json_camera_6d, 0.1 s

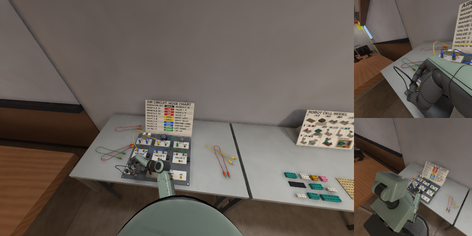R -308 337 798, -73 65 19, -39 -63 67, 0, tips 22 42 128, 25 68 130, 8 55 75, -14 52 67. Base. Head 3 44. Camera 889, 0 -72 -70
{"arm": {"position": [-0.308, 0.337, 0.798], "rotation": [-0.553, -0.417, -0.722, -0.393, -0.633, 0.667], "gripper": 0.000, "thumb": [0.022, 0.042, 0.128], "index": [0.025, 0.068, 0.130], "middle": [0.008, 0.055, 0.075], "ring": [-0.014, 0.052, 0.067]}, "base": [0.000, 0.000, 0.000], "head": [0.053, 0.769]}

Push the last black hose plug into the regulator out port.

{"arm": {"position": [-0.308, 0.346, 0.808], "rotation": [-0.556, -0.417, -0.719, -0.386, -0.636, 0.668], "gripper": 0.000, "thumb": [0.025, 0.061, 0.119], "index": [0.029, 0.049, 0.119], "middle": [0.008, 0.055, 0.075], "ring": [-0.014, 0.052, 0.067]}, "base": [0.000, 0.000, 0.000], "head": [0.053, 0.770]}
